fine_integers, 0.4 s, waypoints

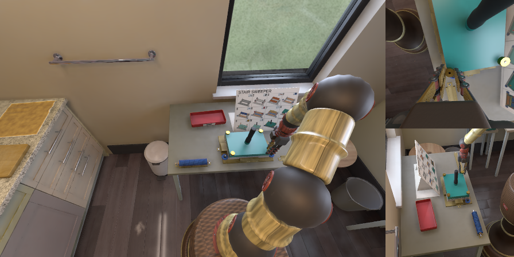R 389 -405 104, 0 0 -100, 94 -35 0, 23. Base. Camera 48 166 951, 58 -16 -80, -27 -96 0
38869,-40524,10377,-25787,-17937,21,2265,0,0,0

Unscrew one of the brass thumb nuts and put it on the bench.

42422,-40347,13877,-27037,-16056,15,1333,3,-1,0
